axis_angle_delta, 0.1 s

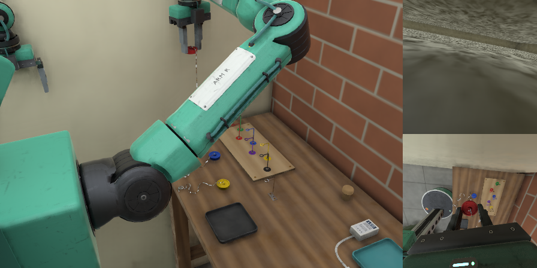R 510 -526 364, 0 1 -100, 27 -96 -1, 38. L 576 -48 293, 0 0 -100, 0 -100 0, 110. Camera -412 -194 709, 78 -30 -55, -38 -93 -3

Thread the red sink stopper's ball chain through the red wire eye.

right position: 0.0 -4.7 -0.1; rotation: -0.07 0.02 1.00 8.8; gripper: 3.2
left position: 0.0 0.0 0.0; rotation: -0.60 -0.80 0.00 0.1
